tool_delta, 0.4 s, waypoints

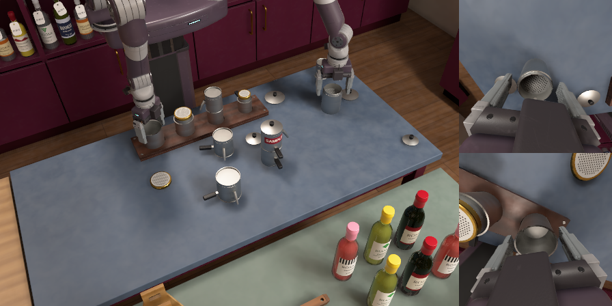R -323 1079 1140, 0 100 -1, -49 -1 -87, 94. L 318 1064 1299, 0 100 0, -100 0 -1, 94. Base. Camera 1972, -4 73 69, 100 5 0

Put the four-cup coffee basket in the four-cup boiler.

R500500500500500500500 L500500501501501500438
